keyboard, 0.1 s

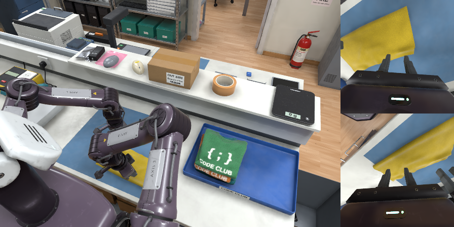R -175 891 529, 20 94 28, -61 -11 78, 38. L -248 894 680, -2 100 -1, -58 0 81, 38. Base. Camera 975, -1 72 70, 100 1 0

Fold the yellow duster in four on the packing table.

R> a6 f1 w1 q3 l1 L> d5 f1 s5 q3
